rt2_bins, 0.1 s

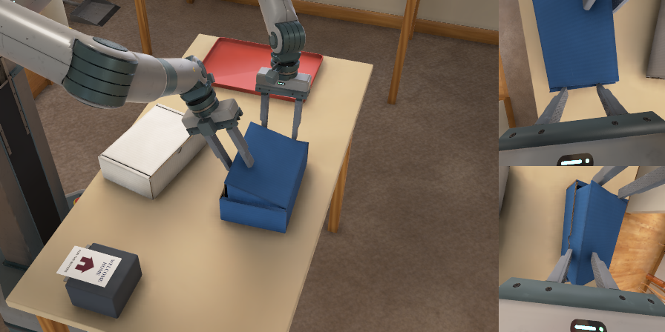R 625 -46 111, 43 1 -90, 90 3 43, 46. L 681 116 86, 0 -18 -98, -100 -3 0, 69. Base. Camera 967 -1016 1106, -22 68 -70, 95 30 -1

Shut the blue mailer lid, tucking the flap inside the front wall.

0 126 128 126 128 140 126 164 128 128 128 128 128 128 116 128 128 128
